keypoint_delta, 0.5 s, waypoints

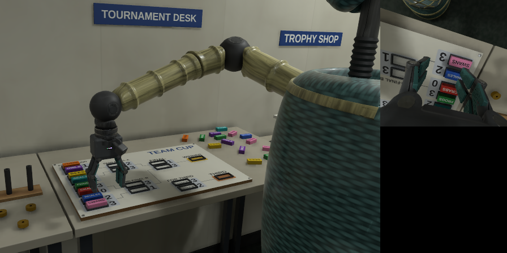R -220 486 983, 0 100 0, -87 0 -50, 70. Base. Camera 545, 2 29 96, 100 -5 0

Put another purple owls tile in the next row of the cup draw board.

R596499682501500498500501501 B500500500
